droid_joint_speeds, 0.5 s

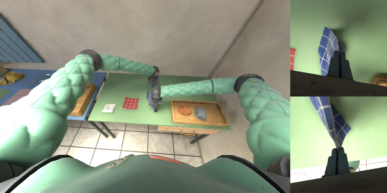R joints 70 38 -106 114 62 -72 84, 593 -84 917, 1 0 -100, -2 -100 0, 2. L joints 82 10 -116 72 89 -61 64, 839 -83 916, 1 0 -100, -1 -100 0, 2. Torso joints 915. Base. Head 0 52. Camera 143 -3 1666, 61 0 -80, 0 -100 0

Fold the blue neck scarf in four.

[0.07, 0.05, 0.03, 0.16, 0.05, -0.08, 0.08, 1.00, 0.11, 0.04, 0.01, 0.16, 0.03, -0.05, 0.07, 1.00, 0.001, 0.000, 0.000, 0.000, 0.00, 0.00]
